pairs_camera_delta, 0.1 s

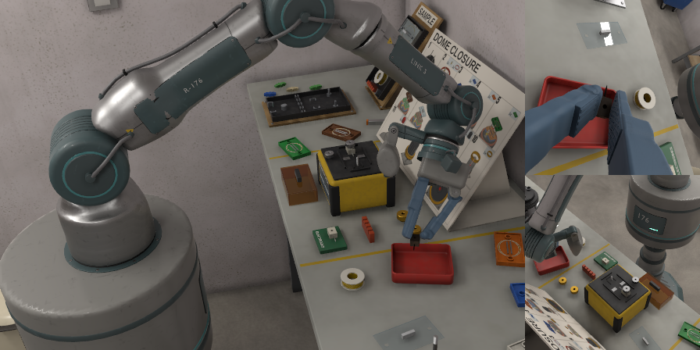R 272 105 1133, -33 94 -8, -93 -32 17, 13. Camera 806, -10 -84 -53

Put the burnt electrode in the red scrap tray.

position x=+4 y=+17 z=+7 rotation rx=-0.8 ry=-7.8 rz=-5.0 grip=-5
